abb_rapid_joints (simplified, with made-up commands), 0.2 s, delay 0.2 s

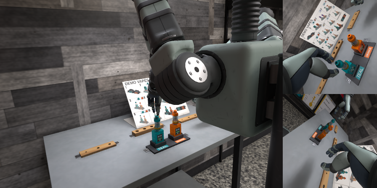R joints 149 42 -3 118 -3 -29 -99, 413 -248 158, 0 0 -100, 26 96 0, 28, tips 13 19 104, 20 60 105, 5 60 105, -9 34 55. L joints 151 1 33 140 19 22 4, 389 59 180, 0 0 -100, -93 36 0, 28, tips 12 -19 104, 20 -60 105, 6 -60 106, -8 -34 56. Torso joints 807. Base. Camera -230 507 451, 83 -50 -24, -53 -84 -7
T_ROB_R: MoveAbsJ [149.2,42.1,-2.6,117.7,-3.1,-28.9,-98.7], v10, fine, tool0;
T_ROB_R: g_MoveTo 28.0;
T_ROB_R: Set_thumb [12.7,19.2,104.2];
T_ROB_R: Set_index [19.6,59.8,105.1];
T_ROB_R: Set_middle [5.3,59.7,104.8];
T_ROB_R: Set_ring [-8.8,34.1,55.1];
T_ROB_L: MoveAbsJ [151.1,0.6,32.5,140.0,18.5,22.2,3.7], v10, fine, tool0;
T_ROB_L: g_MoveTo 28.2;
T_ROB_L: Set_thumb [12.2,-18.9,104.3];
T_ROB_L: Set_index [19.7,-59.7,105.4];
T_ROB_L: Set_middle [5.6,-59.7,105.6];
T_ROB_L: Set_ring [-8.2,-33.9,55.8];
Set_torso [807.0];
Set_base [0.0,0.0,0.0];

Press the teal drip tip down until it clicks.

T_ROB_R: MoveAbsJ [149.3,42.1,-2.6,117.8,-3.1,-28.8,-98.7], v10, fine, tool0;
T_ROB_R: g_MoveTo 28.2;
T_ROB_R: Set_thumb [12.9,19.5,104.2];
T_ROB_R: Set_middle [5.3,59.8,104.8];
T_ROB_L: MoveAbsJ [145.6,-2.3,31.7,137.3,18.5,25.6,4.0], v150, fine, tool0;
T_ROB_L: g_MoveTo 28.6;
T_ROB_L: Set_thumb [12.3,-18.9,104.3];
T_ROB_L: Set_index [19.8,-60.4,105.2];
T_ROB_L: Set_middle [5.5,-59.6,105.6];
T_ROB_L: Set_ring [-8.2,-33.9,55.9];
Set_base [0.1,0.1,0.0];
